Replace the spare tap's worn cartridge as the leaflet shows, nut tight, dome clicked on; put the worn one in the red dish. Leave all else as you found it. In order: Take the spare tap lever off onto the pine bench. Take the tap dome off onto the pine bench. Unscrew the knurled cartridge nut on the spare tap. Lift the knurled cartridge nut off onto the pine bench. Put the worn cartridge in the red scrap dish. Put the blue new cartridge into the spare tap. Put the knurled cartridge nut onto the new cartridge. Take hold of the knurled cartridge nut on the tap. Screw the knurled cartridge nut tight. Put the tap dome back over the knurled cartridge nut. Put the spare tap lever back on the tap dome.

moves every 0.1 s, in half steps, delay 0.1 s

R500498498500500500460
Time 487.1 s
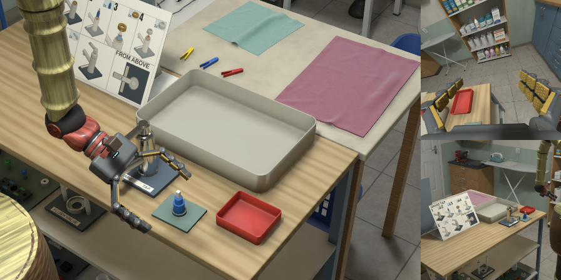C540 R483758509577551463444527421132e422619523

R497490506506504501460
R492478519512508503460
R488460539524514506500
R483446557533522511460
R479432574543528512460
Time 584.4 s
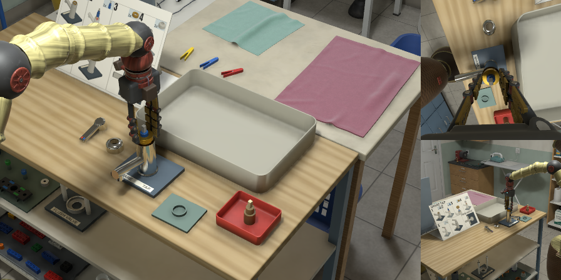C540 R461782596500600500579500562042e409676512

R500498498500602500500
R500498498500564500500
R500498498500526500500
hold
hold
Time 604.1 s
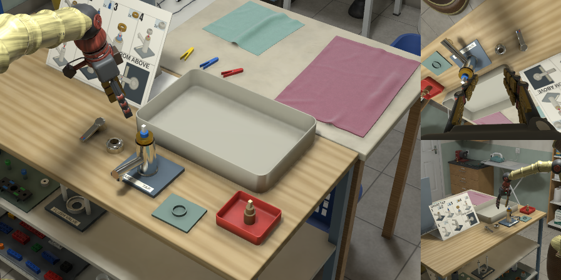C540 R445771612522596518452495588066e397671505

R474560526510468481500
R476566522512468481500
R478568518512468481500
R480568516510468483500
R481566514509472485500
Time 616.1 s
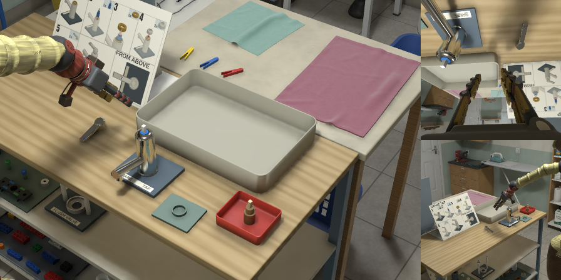C540 R441772620538579548421501562052e391670495

R441566569508498497500
R439570569506498497500
R442570567506498497500
R451566556506500497500
R464558541506500497500
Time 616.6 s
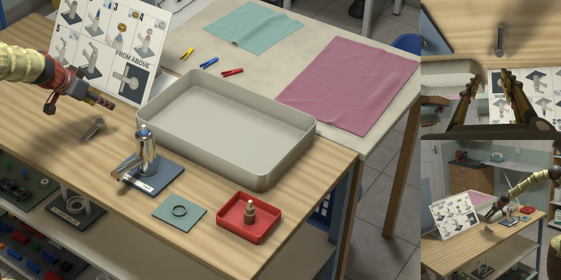C540 R426790638540576552421500561052e389680512

R480548522
R491538507
R500522498
hold
R500496496
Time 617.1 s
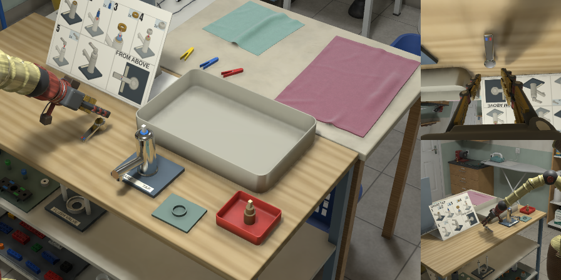C540 R422800643541574553421500561052e388688520

hold
hold
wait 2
R500512496500500500494
R500526496
R500536496
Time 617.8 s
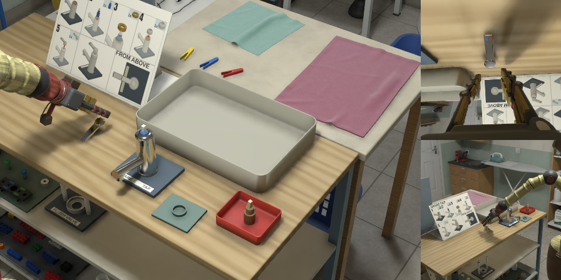C540 R422801643541574553421500561052e388689520

R498534498
R498530498
R498524496
R500512496
hold
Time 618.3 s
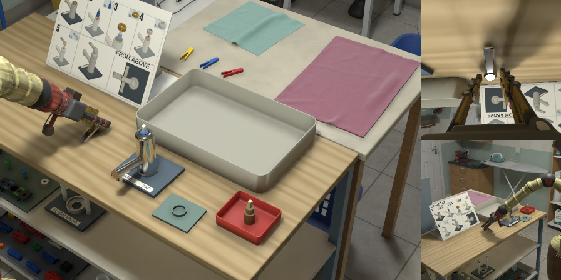C540 R422810642541574553421500561046e388694523

hold
R500496498502498500460
R500496498502498500460
R500496496500500500460
hold
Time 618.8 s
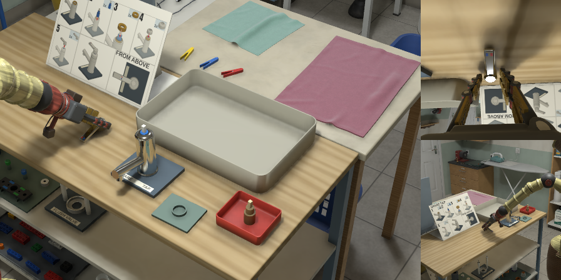C540 R422811642541574554421500561045e388694523

R498498498500500500461
hold
hold
hold
hold
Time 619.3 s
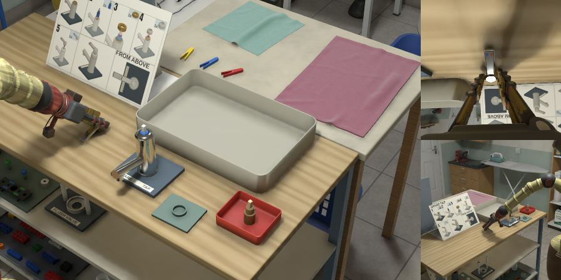C540 R422811642541574554421500561033e388694523

hold
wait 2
R500478498
R502454496
R509420489498500502500
R516404475496500504500
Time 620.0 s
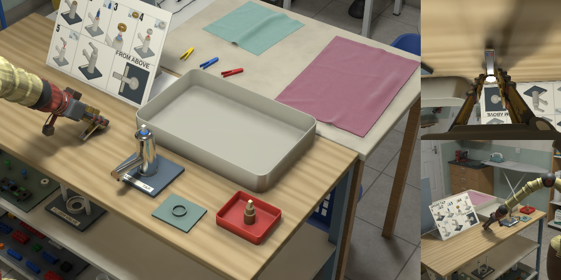C540 R422806642541574554421500561033e388690520

R532398457494500503500
R543404442493500505500
R552408432493500505500
R555410431493500505500
R555410431491500505500
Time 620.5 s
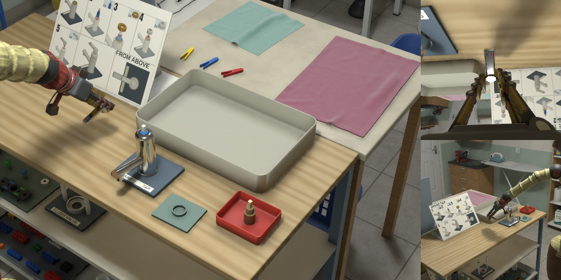C540 R431785632538577551420500560033e390677508

R555412431491500505500
R557418425491500505500
R562430419491498505500
R568452412491498507500
R573476408489500507500
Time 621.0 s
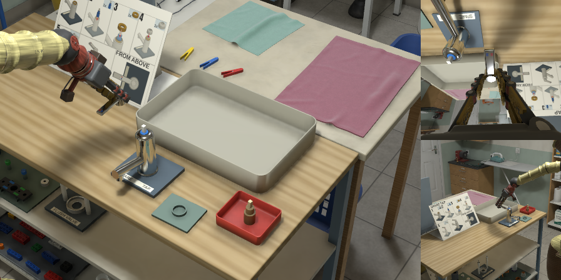C540 R447764612533583546419500559033e391667488

R568496416489500507500
R555506429491500505500
R534518455
R514526479496500500500
R503520494
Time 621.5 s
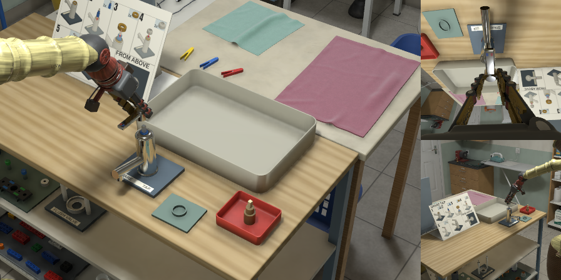C540 R460765596528587541419499559033e392666484

hold
R500496496
hold
hold
hold
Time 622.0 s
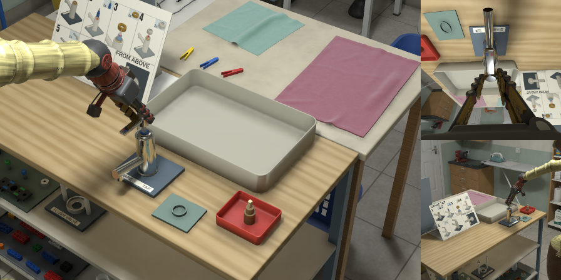C540 R460767596529587540419500558033e392666485

hold
R498498496
R499502492500500502500
R499506492
R501506494
R500508496
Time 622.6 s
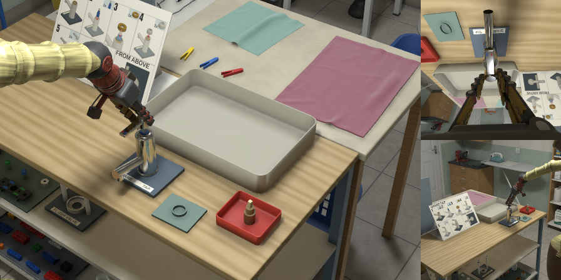C540 R460769595528588539419500558033e392666485

R500508496
R498508496
R498510496
R498508496
R498508496
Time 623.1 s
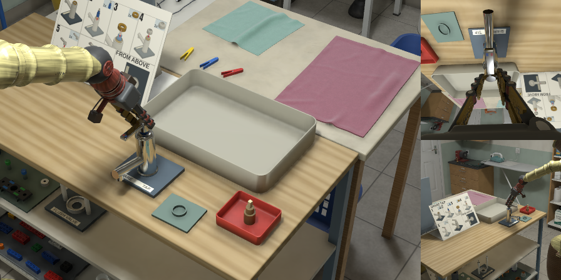C540 R461772595528587540419500559033e393667486

R498508496
R498508496
R498506496
hold
hold
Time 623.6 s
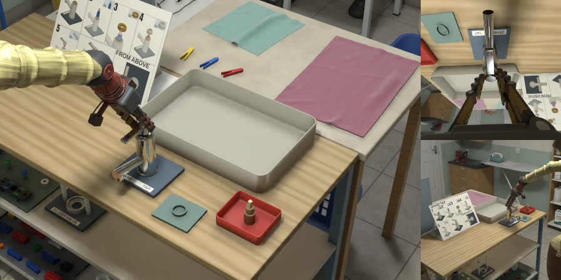C540 R460774595528587540419500559033e393667487

R500496498500500500500
hold
hold
hold
R500496496500500500513
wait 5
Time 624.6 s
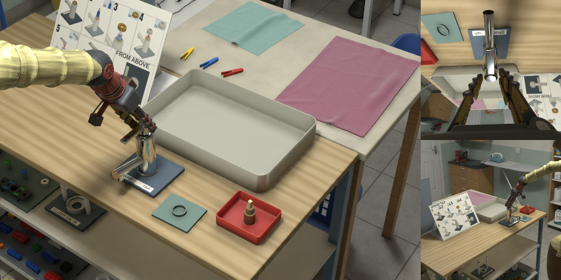C540 R461774595528587540419500559046e393667487

R498494498500500500524
R498482498
R498464496
R497442492
R488432481
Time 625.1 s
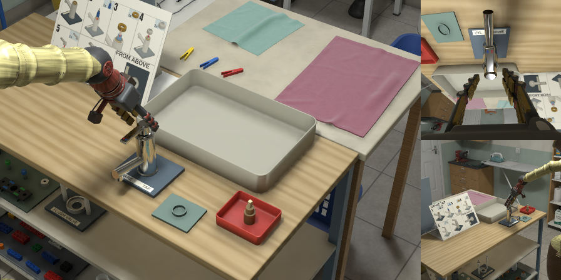C540 R460771595529587539419500559064e393667485

R473432461
R463438446
R459450444
R466462453498500502500
R475476464
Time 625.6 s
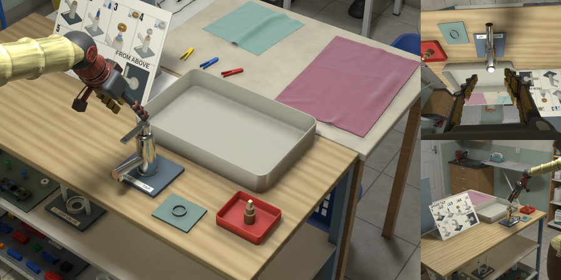C540 R453755585529587540419500559070e383664469

R486484479
R493494487
hold
hold
hold
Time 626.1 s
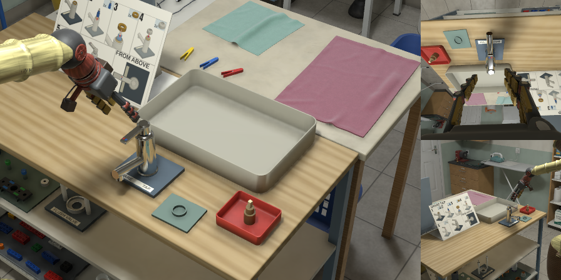C540 R450753581528588539419500558070e381664466

hold
hold
hold
hold
hold
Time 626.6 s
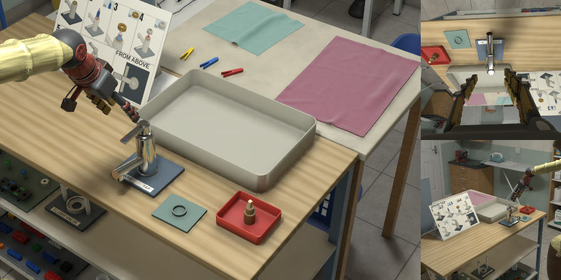C540 R450753581528588539419500559070e381664467

hold
hold
hold
hold
hold
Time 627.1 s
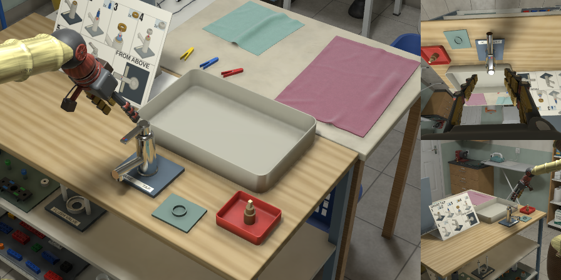C540 R450753581528588539419500559070e381664467

done
